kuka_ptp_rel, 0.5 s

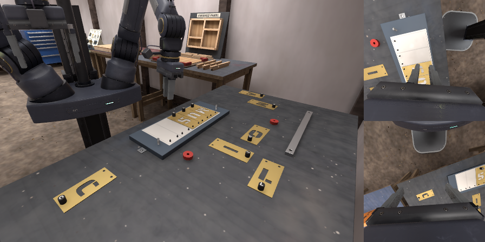R joints -34 14 -5 100 -17 76 34, 382 -100 279, 0 0 -100, 0 100 0, 110. L joints -15 24 -19 108 -10 50 92, 428 220 132, -1 -9 -100, -100 3 0, 24. Torso joints 542. Base. Camera 985 -91 372, -73 49 -48, 55 83 0

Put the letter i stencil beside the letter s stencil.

SET_base({forward -30.7, left 91.6, turn_left -17.36})
